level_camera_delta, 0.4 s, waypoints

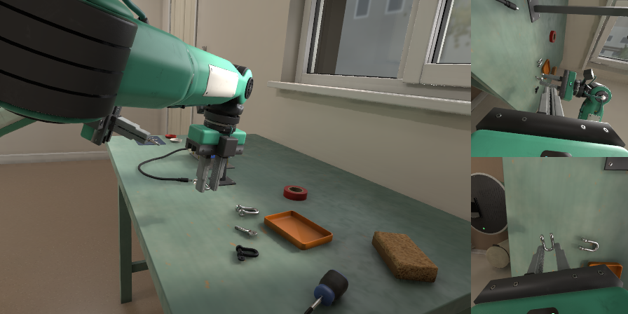R -39 224 593, -14 99 1, 76 10 65, 23. L -189 147 651, 93 36 -11, 35 -93 -4, 2. Camera 301, 2 26 96, 100 -8 0

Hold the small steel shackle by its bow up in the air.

R477469512484581523477 L540515495500499498498
